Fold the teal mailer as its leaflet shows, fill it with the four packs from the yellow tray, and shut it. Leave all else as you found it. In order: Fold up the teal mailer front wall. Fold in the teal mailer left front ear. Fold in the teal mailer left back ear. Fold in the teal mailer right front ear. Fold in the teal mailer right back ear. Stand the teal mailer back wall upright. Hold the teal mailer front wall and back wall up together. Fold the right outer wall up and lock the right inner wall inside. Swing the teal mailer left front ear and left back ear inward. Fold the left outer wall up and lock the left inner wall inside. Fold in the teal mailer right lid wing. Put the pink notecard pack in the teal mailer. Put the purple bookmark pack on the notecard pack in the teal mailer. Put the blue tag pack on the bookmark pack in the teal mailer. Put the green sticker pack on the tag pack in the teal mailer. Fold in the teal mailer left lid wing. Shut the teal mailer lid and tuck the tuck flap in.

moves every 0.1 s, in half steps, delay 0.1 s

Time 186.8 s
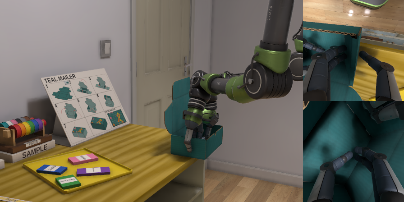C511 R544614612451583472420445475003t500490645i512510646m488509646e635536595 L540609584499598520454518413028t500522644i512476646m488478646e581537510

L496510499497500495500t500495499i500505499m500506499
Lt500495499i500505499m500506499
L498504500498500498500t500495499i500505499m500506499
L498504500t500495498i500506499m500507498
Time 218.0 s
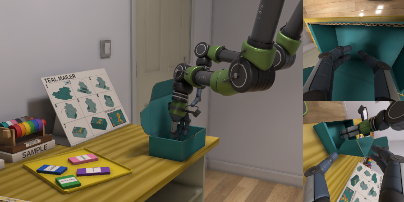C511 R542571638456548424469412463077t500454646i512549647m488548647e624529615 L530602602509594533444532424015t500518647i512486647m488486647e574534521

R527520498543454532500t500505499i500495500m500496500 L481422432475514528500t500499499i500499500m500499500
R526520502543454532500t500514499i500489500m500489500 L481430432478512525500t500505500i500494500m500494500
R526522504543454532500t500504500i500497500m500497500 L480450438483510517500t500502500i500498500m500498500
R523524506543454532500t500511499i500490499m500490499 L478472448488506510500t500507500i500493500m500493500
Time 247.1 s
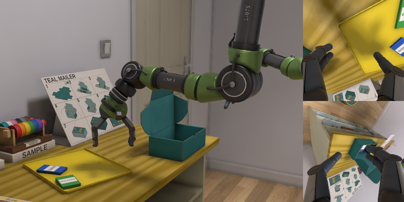C511 R584580646454573450508447416059t500461646i512538647m488538647e650535582 L467596551498600507402499481101t500560645i512442647m488441647e560537506

L325522467492538501500m500498500
L329520467492536501500t500501500
L339518469492534501500t500501500m500499500
L370514474494528501500
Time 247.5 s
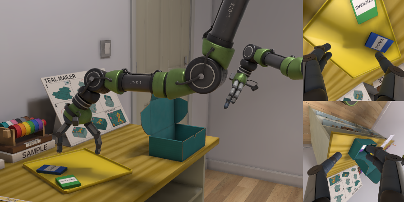C511 R584580646454573450508447416059t500461646i512538647m488538647e650535582 L440600546500600503400500502108t500563645i512438647m488438647e538532513

L406508482496520501500
L445504491
hold
hold
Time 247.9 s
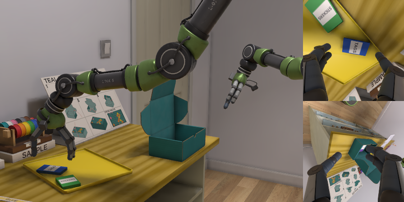C511 R584580646454573450508447416059t500461646i512538647m488538647e650535582 L422602542500600500401500515109t500564645i512438647m488437647e519523516

hold
hold
hold
L506506503500502500500
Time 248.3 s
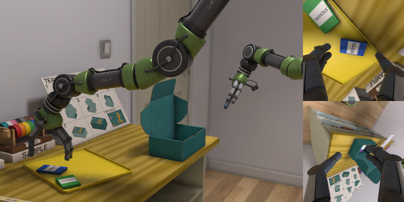C511 R584580646454573450508447416059t500461646i512538647m488538647e650535582 L421602542499600500401500515109t500564645i512438647m488437647e518522516

L509516506
L516532511500504500500
L520542513500504500500
L516546513
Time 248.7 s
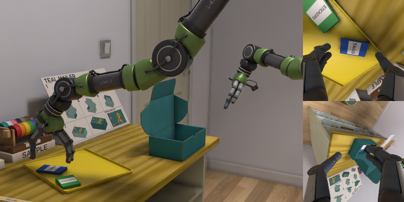C511 R584580646454573450508447416059t500461646i512538647m488538647e650535582 L422606543500600500401500517109t500564645i512438647m488437647e518522516

L511542508502502500500
L508534503
L506524501
L504514499
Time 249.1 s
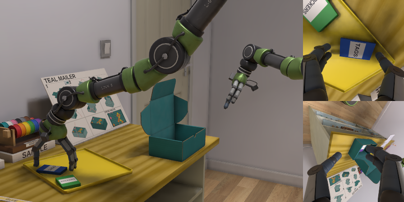C511 R584580646454573450508447416059t500461646i512538647m488538647e650535582 L423613545500600500402500518109t500564645i512438647m488437647e516520518

hold
hold
Lt500497500i500502500m500503500
Lt500496501m500502500
Lt500498500
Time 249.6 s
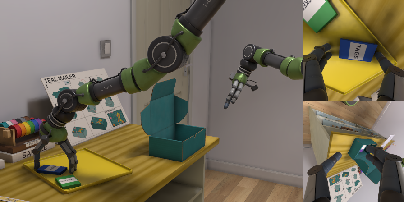C511 R584580646454573450508447416059t500461646i512538647m488538647e650535582 L423614545500600500402500518107t500563645i512439647m488439647e515519518

Lt500496500i500502500m500502500
Lt500498500i500503500
Lt500498500i500502500
Lt500494501i500505501m500505501
Lt500490501i500508501m500508501
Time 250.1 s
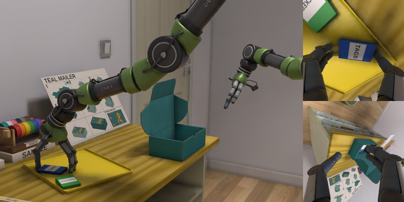C511 R584580646454573450508447416059t500461646i512538647m488538647e650535582 L423614545500600500402500518100t500559646i512442647m488441647e515519518

Lt500493501i500506501m500506501
Lt500493500i500507500m500507500
Lt500497500
Lt500494500i500507500m500507500
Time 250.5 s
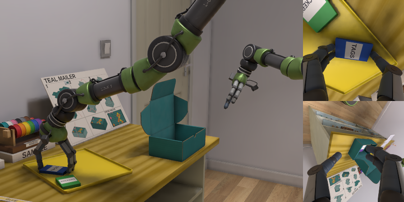C511 R584580646454573450508447416059t500461646i512538647m488538647e650535582 L423614545500600500402500518085t500549647i512448647m488447647e515519518

Lt500494499
Lt500492499i500507500m500508500
Lt500492499i500508500m500509500
Lt500491500i500509500m500510500
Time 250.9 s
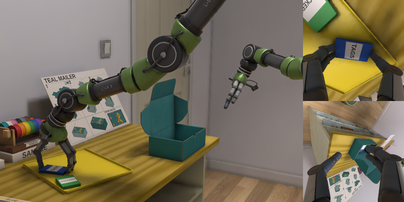C511 R584580646454573450508447416059t500461646i512538647m488538647e650535582 L423614545500600500402500518081t500548646i512450647m488449647e515519518

L502496500
L500488498498498502500t500491500
L501476494
L500458490
L500446486500498500500
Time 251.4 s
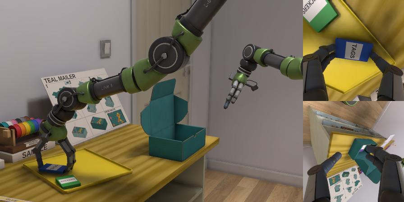C511 R584580646454573450508447416059t500461646i512538647m488538647e650535582 L423612544500600499402500517081t500548646i512451647m488449647e516520518

L501446484500498500500
L502454488
L503470492
hold
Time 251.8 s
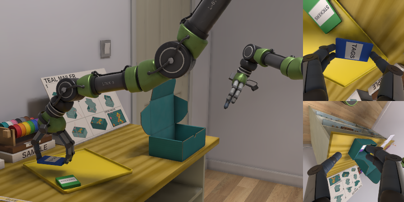C511 R584580646454573450508447416059t500461646i512538647m488538647e650535582 L423605542500600499401500516081t500548646i512451647m488449647e520523516

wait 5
L502496498
hold
hold
L522494500500492500500
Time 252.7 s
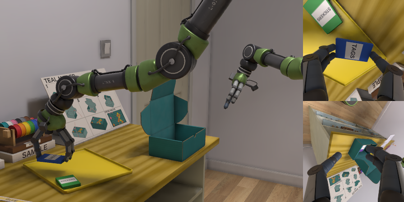C511 R584580646454573450508447416059t500461646i512538647m488538647e650535582 L423603542500600499401500516081t500548646i512451647m488449647e520523515

L548490504502480500500
L589484511504464501500
L625478515506448499500
L655472518506436499500
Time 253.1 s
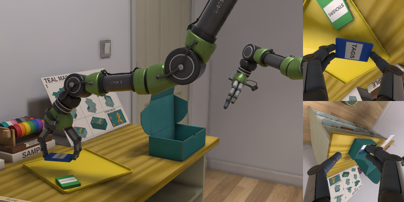C511 R584580646454573450508447416059t500461646i512538647m488538647e650535582 L431602543500600501400500504081t500548646i512451647m488449647e527527515

L669468520508430499500
L675468521508428499500
L675468521508426499500
L675470521509426497500
